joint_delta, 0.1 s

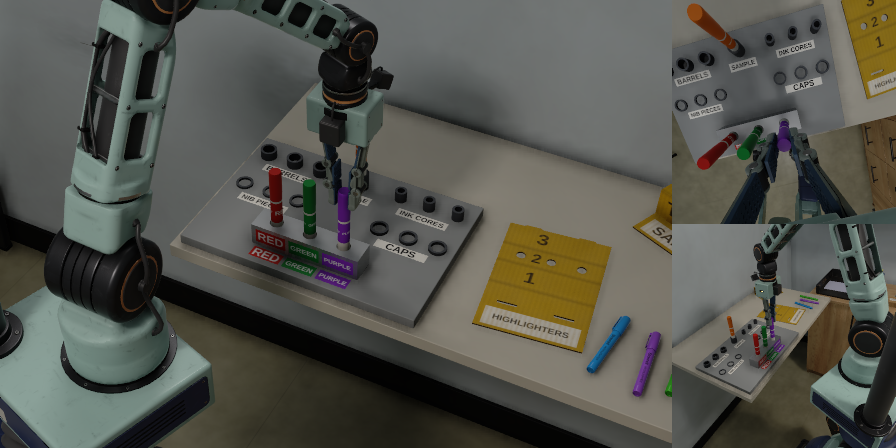R joints -16 18 -17 114 7 49 -22, 459 15 169, 1 0 -100, 32 -95 0, 19. Torso joints 361. Base. Camera -453 -878 1270, 52 52 -67, 71 -70 0

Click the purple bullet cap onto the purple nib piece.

R501505501502501495499489 B500500500
